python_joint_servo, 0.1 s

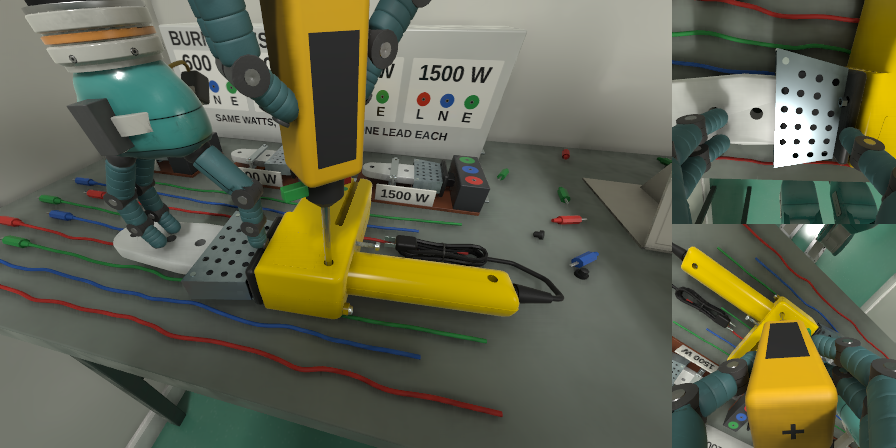R joints 122 30 -93 103 -67 69 138, 343 65 214, 0 3 -100, -68 73 2, 35, tips 0 -24 143, 12 28 146, -12 27 146. L joints 73 70 -76 127 -100 74 -13, 349 194 71, 2 -7 -100, 6 -100 7, 90, tips 0 55 146, 12 -53 147, -12 -53 147. Torso joints 480. Base. Head 14 40. Camera 188 20 245, 75 18 -64, 23 -97 0
right.servo_j([2.131, 0.532, -1.617, 1.799, -1.173, 1.207, 2.413])
right.gripper.move(0.035)
right.move_thumb(0.000, -0.024, 0.143)
right.move_index(0.012, 0.028, 0.146)
right.move_middle(-0.012, 0.027, 0.146)
left.servo_j([1.281, 1.215, -1.320, 2.216, -1.753, 1.285, -0.219])
left.gripper.move(0.090)
left.move_thumb(0.000, 0.055, 0.146)
left.move_index(0.012, -0.053, 0.147)
left.move_middle(-0.012, -0.053, 0.147)
torso.move(0.480)
base.move(0.000, 0.000, 0.000)
head.move(0.237, 0.697)

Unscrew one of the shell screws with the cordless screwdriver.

right.servo_j([2.123, 0.524, -1.633, 1.804, -1.191, 1.197, 2.419])
right.gripper.move(0.020)
right.move_thumb(0.000, 0.015, 0.122)
right.move_index(0.012, -0.007, 0.132)
right.move_middle(-0.012, -0.008, 0.132)
left.servo_j([1.294, 1.164, -1.356, 2.199, -1.787, 1.346, -0.183])
left.gripper.move(0.087)
left.move_thumb(0.000, 0.052, 0.148)
torso.move(0.478)
